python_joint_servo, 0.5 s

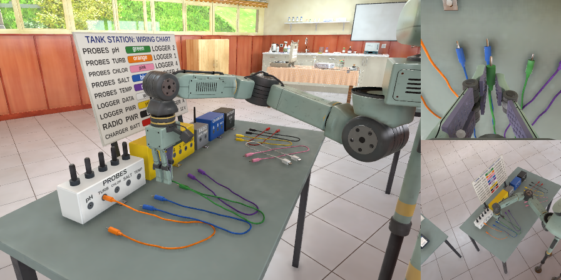R joints 28 100 -82 97 100 -97 71, 707 189 82, 0 0 -100, -1 -100 0, 12. Torso joints 618. Base. Camera 275 750 436, 44 -83 -34, -89 -47 0
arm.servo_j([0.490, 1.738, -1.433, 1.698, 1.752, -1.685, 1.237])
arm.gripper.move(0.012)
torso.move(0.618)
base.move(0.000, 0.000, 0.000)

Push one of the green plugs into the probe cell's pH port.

arm.servo_j([0.115, 1.738, -1.494, 1.310, 1.710, -1.686, 1.216])
arm.gripper.move(0.000)
torso.move(0.619)
